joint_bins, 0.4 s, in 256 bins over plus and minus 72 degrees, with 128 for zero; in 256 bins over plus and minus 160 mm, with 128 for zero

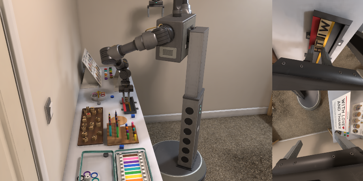R joints 168 45 -130 124 -84 53 -150, 343 -352 1389, 0 0 -100, 84 54 0, 110. L joints 69 15 -119 99 -70 -19 -61, 361 183 817, -11 18 -98, -84 -54 0, 24. Torso joints 875. Base. Camera -449 1698 1706, 39 -82 -42, -90 -43 -1

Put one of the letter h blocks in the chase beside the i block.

128 128 128 128 128 128 128 255 128 126 128 124 128 129 127 0 128 128 128 128
